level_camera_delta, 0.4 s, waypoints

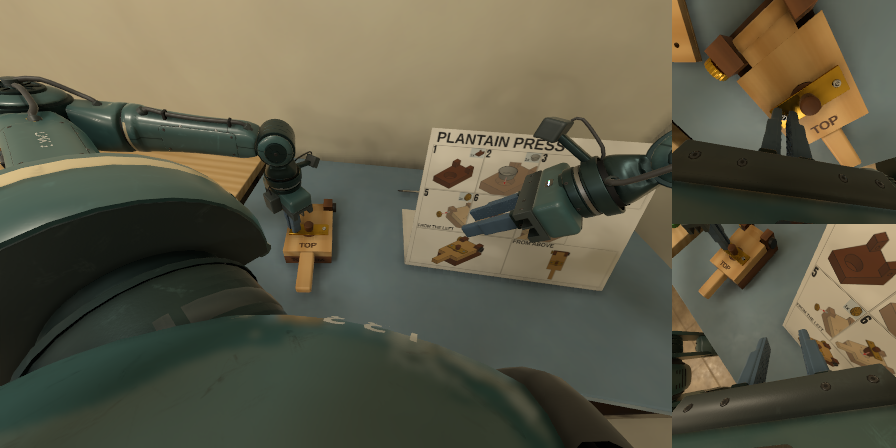R 236 278 255, -48 80 35, 62 2 79, 38. L -100 398 354, 0 100 0, 65 0 -76, 8. Base. Head 42 48. Camera 466, 0 74 67, 100 0 0

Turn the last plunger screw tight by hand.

R500500500501501500500 L500500500500462500515 B500500500
